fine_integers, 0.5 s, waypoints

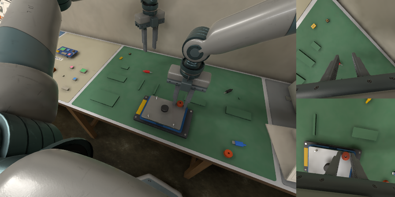R 472 83 57, 0 0 -100, 15 -99 0, 33. L 698 347 105, 0 0 -100, 86 -51 0, 43. Base. Camera 122 39 513, 54 30 -79, 48 -88 0
47223,8349,5716,-31310,-2308,-4,3317,69824,34722,10545,27306,15513,-23,4336,0,0,0

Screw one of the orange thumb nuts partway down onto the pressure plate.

47271,8292,5720,-23662,-20647,-66,3317,69828,34712,10539,27308,15513,-28,4336,2,0,-2
